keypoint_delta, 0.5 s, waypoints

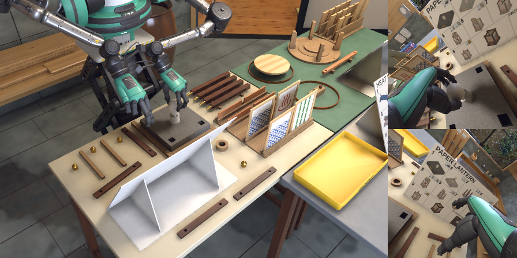R -174 745 895, 0 100 0, 66 0 -75, 96, tips 15 -12 123, 24 105 124, 6 106 125, -10 40 66, -21 39 59. L -71 854 1079, 0 100 1, -78 -1 62, 39, tips 15 -22 126, 26 -76 126, 3 -74 125, -10 -41 66, -22 -39 60. Base. Camera 980, 0 67 74, 100 -1 0

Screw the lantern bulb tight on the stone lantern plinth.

R500500500t500500500i499500500m500500500r500501500l500500500 L502501499534501508465501495t502482496i499509499m501508497r500500500l501500499 B500500500
